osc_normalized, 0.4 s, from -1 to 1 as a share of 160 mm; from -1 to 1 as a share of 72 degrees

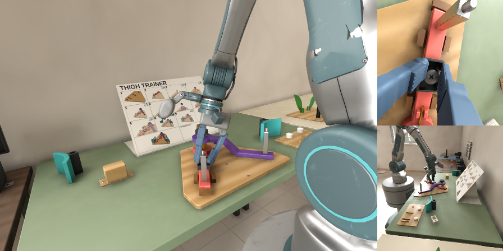R 390 104 55, -11 32 -94, 37 89 26, 21. Base. Camera -110 261 321, 93 -24 -29, -27 -96 -7

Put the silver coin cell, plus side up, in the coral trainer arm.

[0.002, 0.002, 0.003, 0.000, 0.000, 0.000, 0.20, 0.000, 0.000, 0.000]
